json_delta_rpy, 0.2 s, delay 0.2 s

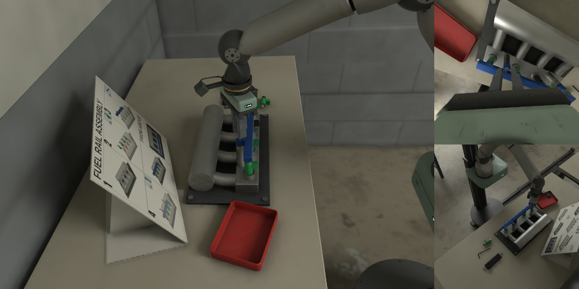R 602 -37 162, 0 0 -100, 48 -88 0, 18. Camera 542 707 729, 12 -77 -63, -99 -10 -8

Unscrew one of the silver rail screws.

{"arm": {"position": {"x": 0.2, "y": -0.2, "z": -1.3}}}
